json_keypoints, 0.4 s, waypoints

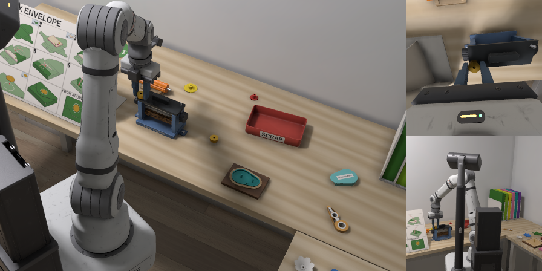R 404 282 117, 0 0 -100, 36 -93 0, 26. Base. Camera -347 -748 1205, 50 50 -70, 74 -67 6
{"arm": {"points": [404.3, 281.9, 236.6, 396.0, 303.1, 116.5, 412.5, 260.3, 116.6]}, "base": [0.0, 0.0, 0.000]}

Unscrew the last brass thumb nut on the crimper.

{"arm": {"points": [405.1, 282.6, 236.4, 393.3, 310.7, 116.3, 416.7, 254.1, 116.4]}}
